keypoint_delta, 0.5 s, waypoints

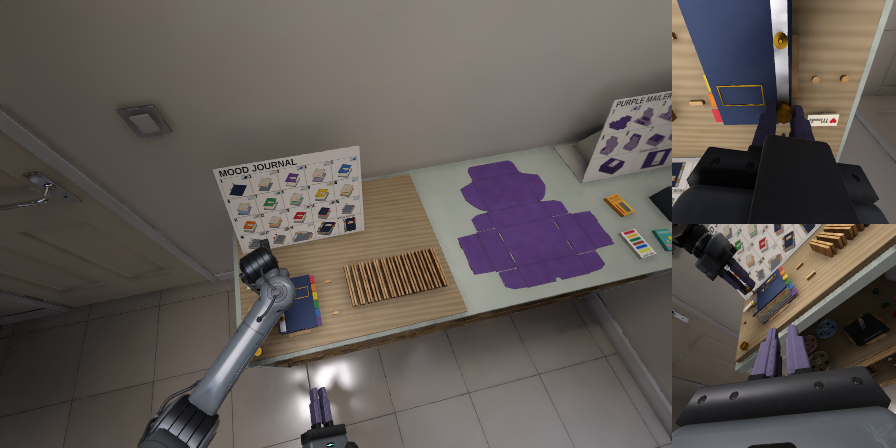R -46 819 -52, -21 26 94, 87 48 6, 13. L -173 803 209, 0 100 0, -100 0 1, 22. Base. Head 0 62. Camera 1689, 0 88 47, 100 0 0

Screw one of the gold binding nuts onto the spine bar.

L499510499506500500494500500 B500500500
